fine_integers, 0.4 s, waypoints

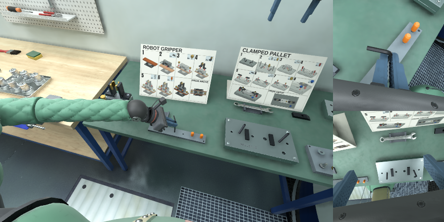R 860 -350 1328, 0 0 -100, 0 -100 0, 110. L 576 40 947, 26 -72 -64, -94 -35 0, 5. Base. Head 8 49. Camera 141 11 1556, 64 10 -76, 15 -99 0
86020,-35017,132791,31408,-1,-36,11000,57565,3988,94744,20347,-14153,9413,493,0,0,0,1481,8612

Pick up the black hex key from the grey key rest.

85974,-35020,132831,31405,-1,-13,11000,57387,3998,94815,20343,-14153,9420,46,-3,2,1,1479,8595
